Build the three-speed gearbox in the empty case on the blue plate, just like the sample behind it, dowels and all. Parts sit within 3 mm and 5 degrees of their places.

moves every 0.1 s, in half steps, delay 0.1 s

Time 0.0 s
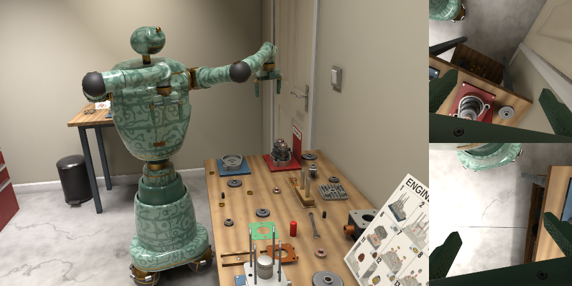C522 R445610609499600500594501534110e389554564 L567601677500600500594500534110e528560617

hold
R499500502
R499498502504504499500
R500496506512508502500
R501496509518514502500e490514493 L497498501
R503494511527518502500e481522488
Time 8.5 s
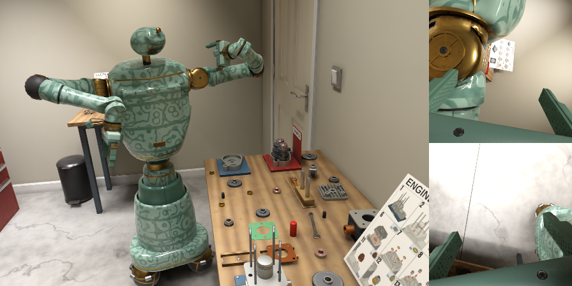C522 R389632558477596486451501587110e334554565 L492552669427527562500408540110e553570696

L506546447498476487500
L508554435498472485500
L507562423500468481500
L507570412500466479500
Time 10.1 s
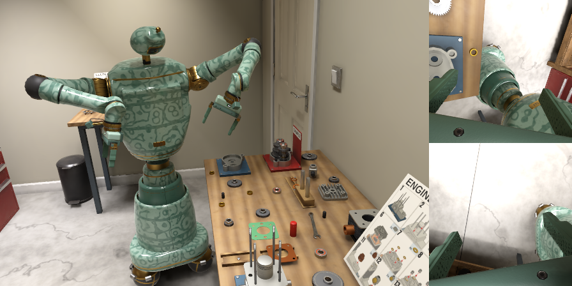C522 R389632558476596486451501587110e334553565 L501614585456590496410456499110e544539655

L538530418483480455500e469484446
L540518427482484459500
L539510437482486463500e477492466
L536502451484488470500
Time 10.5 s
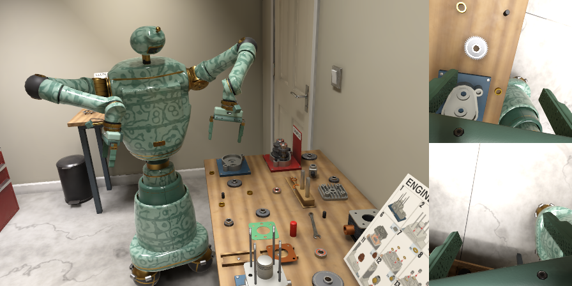C522 R389632558476596486451501587110e334553565 L510620569487597481402485490110e539538643

L531496461486492477500
L524494472489494482500
L514496483493496487500
hold
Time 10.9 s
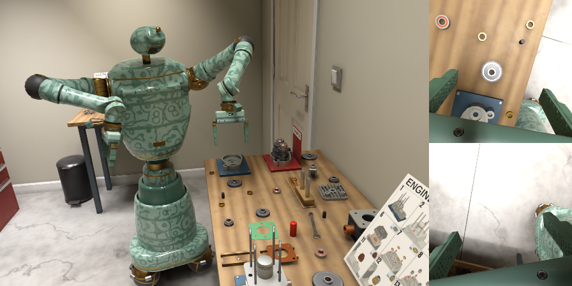C522 R389632558477596486451501587110e334553565 L516620561504596473401499485110e535535638

hold
hold
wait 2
L501500503
L503502505
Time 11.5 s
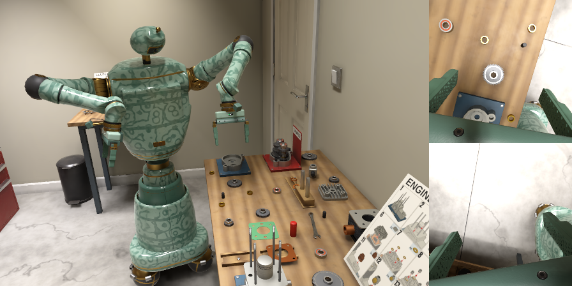C522 R389632558477596486451501587110e334553565 L516619561505596472401501484110e534535638

hold
hold
R500496500500498500460
R500478500499490502460
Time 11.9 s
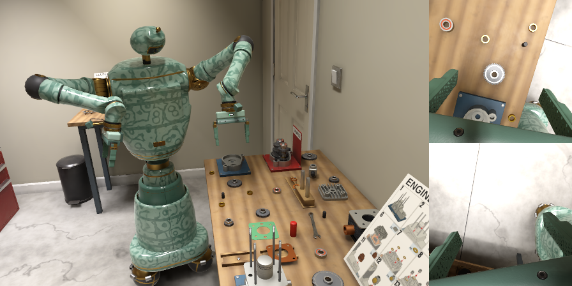C522 R389632558477596486451501587110e334553565 L517620561505596472401501484110e534535638

R502458501499482502460
R509444499500472500488
R516436495500466500500
R524436491502464501500
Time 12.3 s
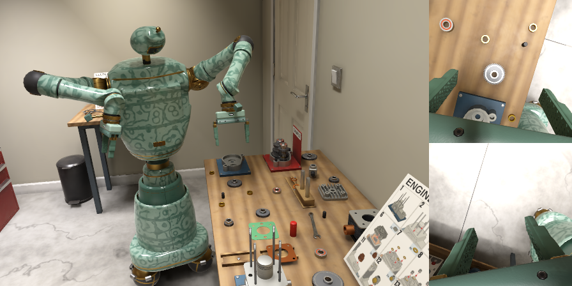C522 R390623557479596482437501578065e333550567 L517620561505596472401501484110e534535638

R531440489502464501500
R533446487499464502500
R533448487499464502500
R535450488500464500500
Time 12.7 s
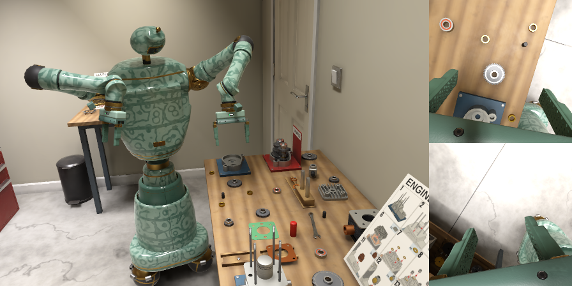C522 R397610554483596477419500558065e334545568 L517620561505596472401501484110e534535638

R535452488500464500500
R535454488500464500500
R537456489500464500500
R537458489500464500500
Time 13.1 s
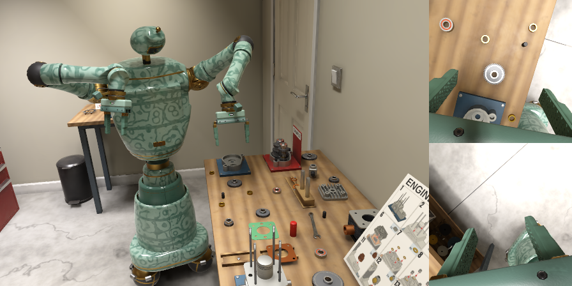C522 R405600552490596474406500535065e338543568 L517620561505596472401501484110e534535638

R537458489500464500500
R538460487500464500500
R538464487500464500500
R535480490500470500500
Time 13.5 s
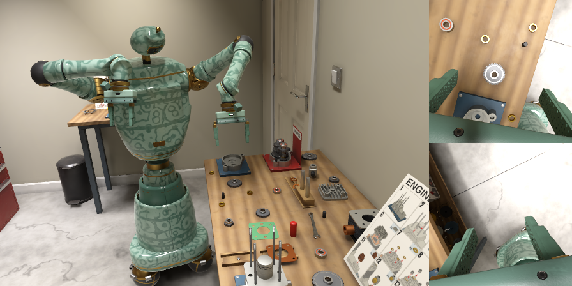C522 R413591549497596473400499508065e342542567 L517620561505596472401501484110e534535638

R528500492498476499500
R516520495498478499500
R505530497500482500500
R500522500501488498500
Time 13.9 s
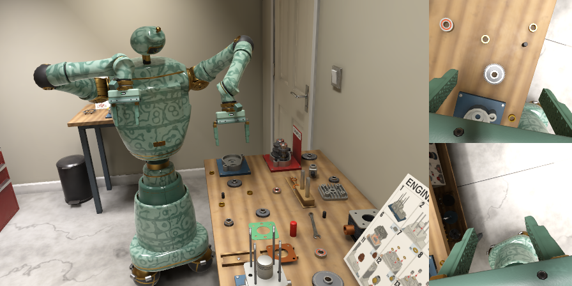C522 R418593547502596472401499490065e345545565 L517620561505596472401501484110e534535638

hold
hold
hold
hold
hold
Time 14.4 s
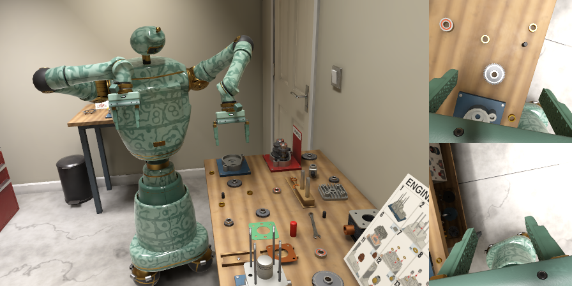C522 R418595547504596473401500486065e344548564 L517620561505596472401501484110e534535638

hold
B501499501
B503498502
B504497503
R500500500 B504496504
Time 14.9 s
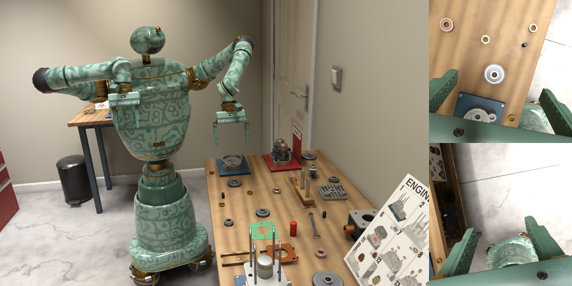C522 R418595546504596473401500486065e344548563 L517620561505596472401501484110e534535638

B505495505
B507495505
B508494506
B508493507
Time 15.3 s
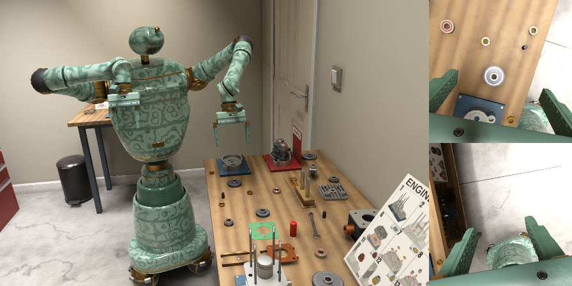C522 R419594544504596473401500484065e345548560 L517620559506596472402501483110e533535637

B509492508
B510492508
B511491509
B512490510
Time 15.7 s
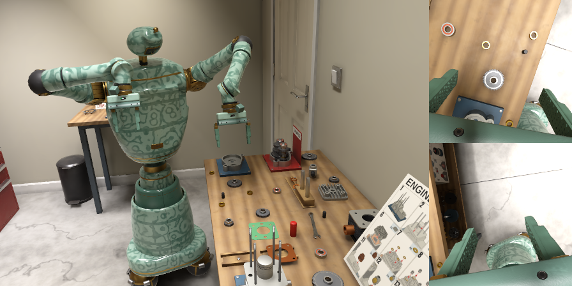C522 R420595539505596473402500482065e345548553 L518620557506596472402501480110e532535635

B513489511
B514489512
B515488513
B516487513
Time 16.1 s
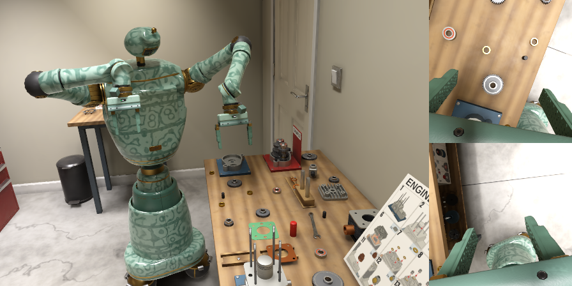C522 R422595532506596473402500479065e347548544 L520620554507596473403501477110e531535632

B517486514
B518486514
B518485515
B519485516
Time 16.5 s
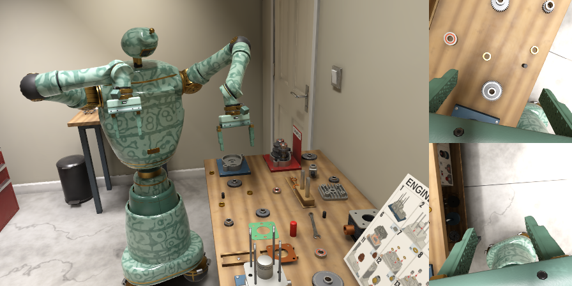C522 R425595524507596473403500475065e349548533 L521620549508596473404501473110e530535628

B520484517
B520483517
B521483517
B522483518
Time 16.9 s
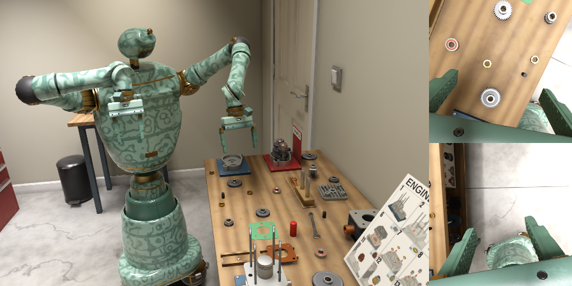C522 R429595514508596474405500470065e353548520 L524620544510596473405501468110e528535624

B522482519
B523481519
B524481519
B524481520
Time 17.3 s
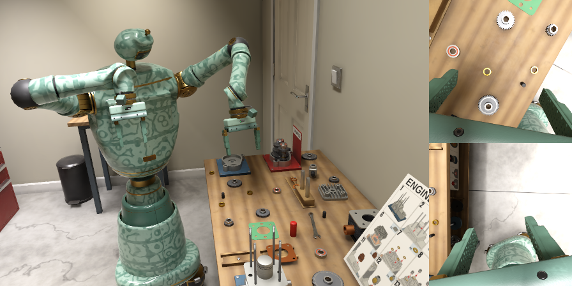C522 R434595503510596474406500465065e357548505 L527620539511596474407501463110e527535618

B525480521
B525480521
B526479521
B526479522
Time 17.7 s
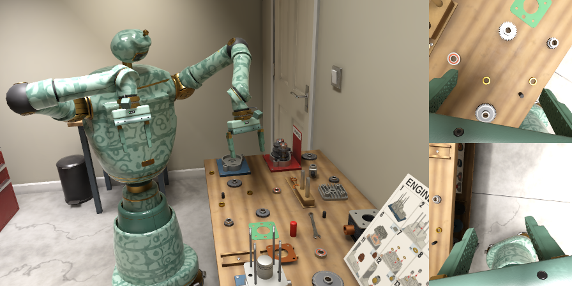C522 R440595492511596475409500459065e363548489 L531620533513596475410501457110e526535613

B526479522
B527478522
B528478522
B528478523
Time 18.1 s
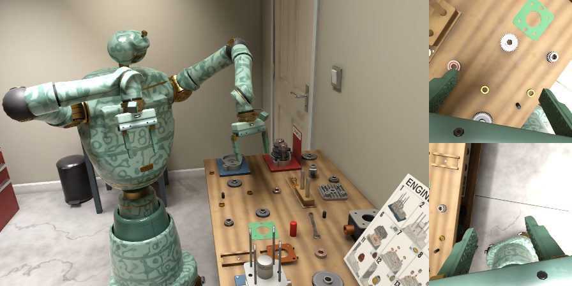C522 R447594480513596476412500453065e371548473 L535620527514596475413500451110e525535606

B527478523
B527478523
B528478523
B528478523
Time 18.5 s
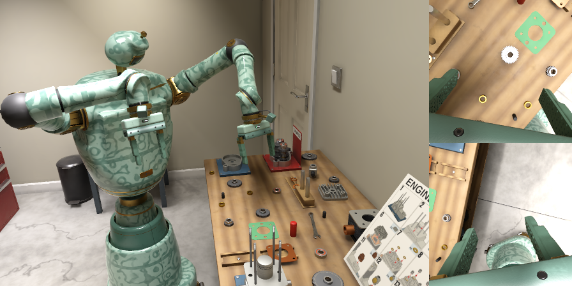C522 R455595469515596477415500447065e380548456 L540620522516596476416501446110e524535600

B529477524
B529477524
B528477523
B528477523
